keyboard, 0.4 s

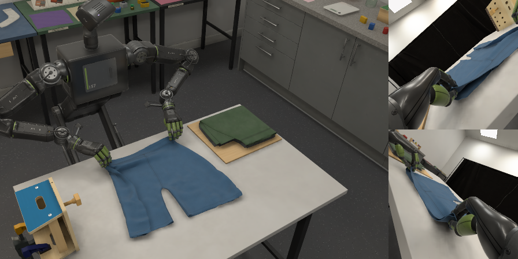R -327 1281 1383, 52 84 -15, 81 -55 -22, 0, tips 17 47 122, 21 60 126, 4 55 124, -12 51 122, -27 54 109. L -48 1287 1575, 15 82 -55, -21 57 79, 0, tips 16 -48 121, 23 -60 126, 4 -54 124, -12 -51 122, -27 -53 109. Base. Camera 1315, 3 62 79, 100 -5 0

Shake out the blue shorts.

R> a5 f9 w5 q5 L> f6 w2
